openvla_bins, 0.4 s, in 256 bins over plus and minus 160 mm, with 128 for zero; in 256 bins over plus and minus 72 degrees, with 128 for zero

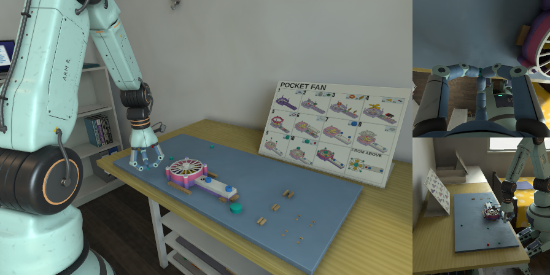R -199 103 857, 6 93 37, 40 32 -86, 8, tips 0 -13 133, 9 5 133, -11 6 132. Base. Camera 441, -6 -93 -37

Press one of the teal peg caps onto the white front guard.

190 115 78 125 88 112 0 128 128 128 129 129 129 128 128 128 128 128 128
